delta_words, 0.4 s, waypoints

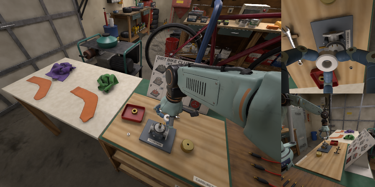R 125 459 305, 0 100 2, -90 1 -44, 35, tips 0 -28 132, 21 12 133, -21 12 132. Base. Camera 615, 0 69 73, 100 0 0

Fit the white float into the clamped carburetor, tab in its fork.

R left 30 down 8 near 8 ccw 8 close 15t500503499i495497498m505497498
